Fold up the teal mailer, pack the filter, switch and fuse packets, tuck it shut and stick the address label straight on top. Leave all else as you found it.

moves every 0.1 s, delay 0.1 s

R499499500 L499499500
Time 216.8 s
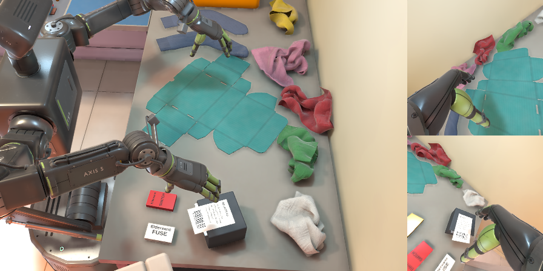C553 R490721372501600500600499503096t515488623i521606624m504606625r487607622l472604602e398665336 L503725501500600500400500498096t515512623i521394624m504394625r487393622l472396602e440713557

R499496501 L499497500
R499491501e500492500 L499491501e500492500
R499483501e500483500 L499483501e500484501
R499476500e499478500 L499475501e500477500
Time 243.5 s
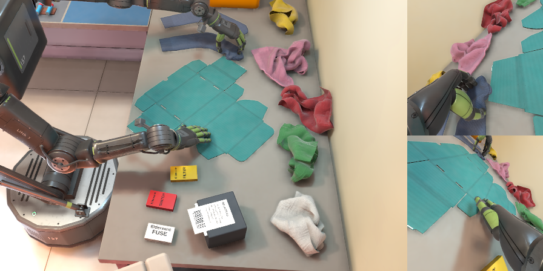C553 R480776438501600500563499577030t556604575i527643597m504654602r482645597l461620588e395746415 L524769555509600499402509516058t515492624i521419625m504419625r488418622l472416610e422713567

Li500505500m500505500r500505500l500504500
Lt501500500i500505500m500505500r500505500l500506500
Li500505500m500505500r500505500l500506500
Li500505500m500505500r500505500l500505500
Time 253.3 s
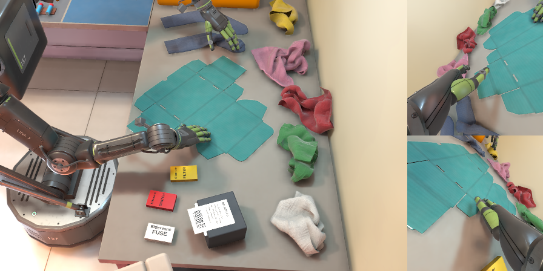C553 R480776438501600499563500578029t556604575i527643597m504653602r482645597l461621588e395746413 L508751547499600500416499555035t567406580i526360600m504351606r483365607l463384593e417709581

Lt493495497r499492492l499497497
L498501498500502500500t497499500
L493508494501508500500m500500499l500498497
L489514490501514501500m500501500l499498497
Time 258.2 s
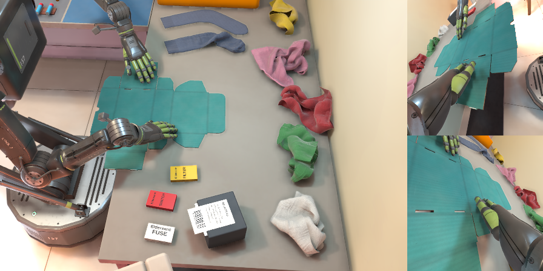C553 R452776442500600499564501577030t556604575i527643597m504653602r482645597l461621588e373759410 L430776536500600501447499585030t556396574i527357597m505346601r483356598l460377585e370720613

Lm501513512e492532484
R498505501 Lm501513513e492534481
L498506501e492535478
Le493536475
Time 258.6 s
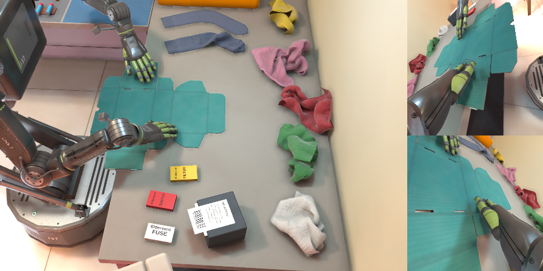C553 R452776442500600499564501577030t556604575i527643597m505653602r482645597l461621588e374759410 L430776536500600501447499585030t556396574i527357597m505347601r483356598l460377585e365732608

Lm500513513e493535472
Rm506491510 Le494534469
Le496530469
Rm505491509 L498506502
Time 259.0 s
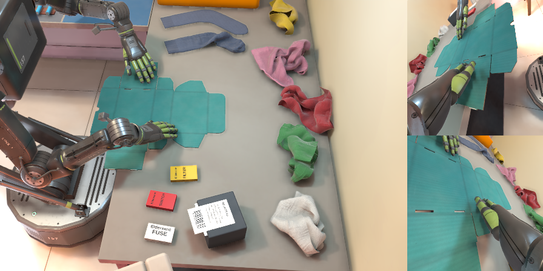C553 R452776442500600499564501577030t556604575i527643597m505654602r482645597l461621588e374759410 L430775536500600501447500585030t556396574i527357597m505347602r483356598l460377585e359746597

Rm505492508 Lm501513512
hold
hold
R498485501 L501504503499504501500e500501500
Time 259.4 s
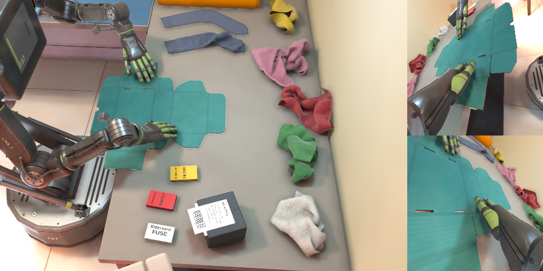C553 R452776442500600499564501577030t556604575i527643597m505654602r482645597l461621588e374759410 L430776536500600501447499585030t556396574i527357597m504346602r483356598l460377585e358750593

R496469503498498503500m505492508 L504502505494508498500e496500501
R487474513502497500500m501496503 L505500505491509497500
R476493524508495497500m496505495 L507497504490509496500
R468507530511495495500m495507493 L515494504491506496500m500506505
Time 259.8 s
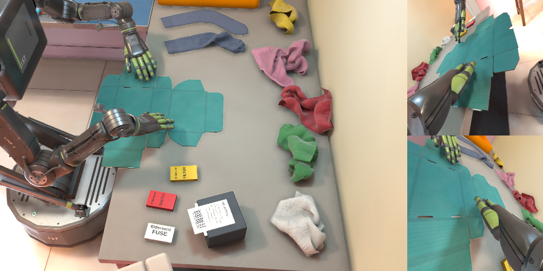C553 R449768446500600501561499579026t556604575i527643597m509646609r482645598l461621588e376758410 L432776537505599488457512589025t556396574i527357597m505356611r483356598l460377585e356750593

R467511531512495494500m497506494 L524492505492502496500m500497497
R468512532512495494500 L532492506496498498500m499492493
R470513533512495494500e458510504 L537493508499495499500m499490491
R469513534512495494500e458507502 L541496509500494499500m499492492
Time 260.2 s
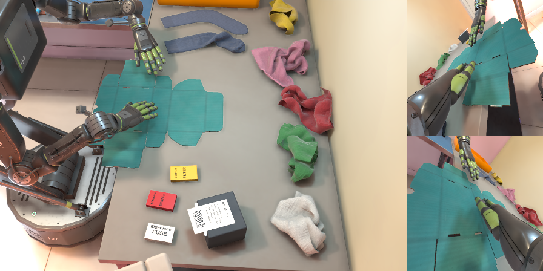C553 R435772461508598519555480581029t556604575i527643597m505653602r482645598l461621588e360765415 L443773539509597479459523588026t556396574i527357597m505353609r483356598l460377585e361750592

R470514532512495494500 L542499509499495499500m500495495
R477518525510496495500 L544503510498497499500
R486523516506498497500e476500501 L545507511498500499500m500499499
R494526507503499499500e488498490 L546511512497502498500
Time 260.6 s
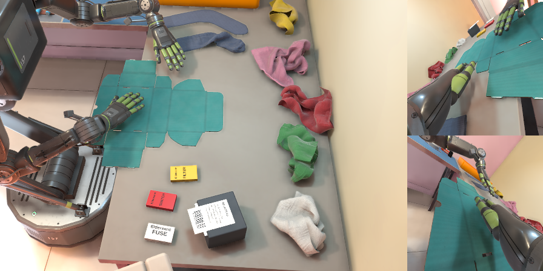C553 R424780474515593534547463580030t556604575i527643597m505653602r482645598l461621588e341767417 L465774544511597477455526585030t556396574i527357597m504347602r483356598l460377585e379748587

R499525501501499499500e493498490 L543514510497503497500
R502517499500500494500 L529520504498503498500
R504510499499500488500m499500500l499501498 L513523498
R505508498498500485500m499499501 L503517497
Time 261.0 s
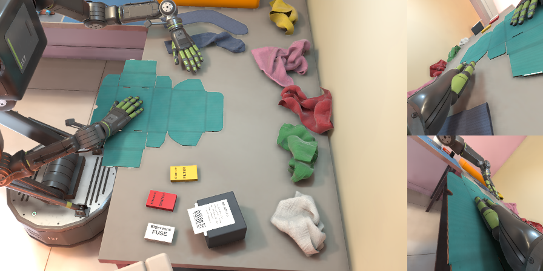C553 R425787475521591536544458580031t556604575i527645596m505655600r483646596l461622587e338766414 L478781546512596473459530586030t556396574i527357597m504347602r483356598l460377585e390746581

R506507498498500484500
R507507498498500484500m499498502l499502497
R507507498498500485500i500498502
R507506498498501486500i500498503m499498503r500499501
